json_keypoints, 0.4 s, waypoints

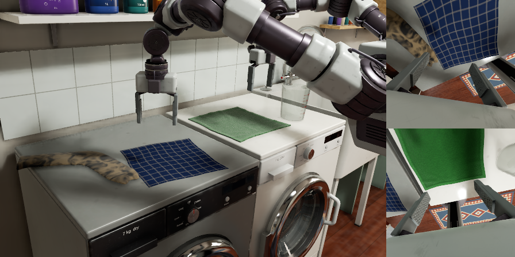R 585 -121 1033, 0 0 -100, 0 -100 0, 104. L 563 375 1003, 0 0 -100, -71 -71 1, 93. Camera -208 910 1345, 70 -61 -36, -65 -76 3
{"right": {"points": [585.4, -120.8, 1152.8, 585.3, -59.0, 1032.7, 585.3, -183.0, 1032.9]}, "left": {"points": [563.1, 375.3, 1122.7, 522.6, 334.8, 1003.0, 602.7, 414.6, 1002.3]}}

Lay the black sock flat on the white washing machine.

{"right": {"points": [585.5, -121.1, 1152.6, 585.5, -59.2, 1032.6, 585.4, -183.2, 1032.7]}, "left": {"points": [572.6, 434.8, 1090.3, 522.1, 412.3, 970.4, 622.4, 457.3, 970.1]}}
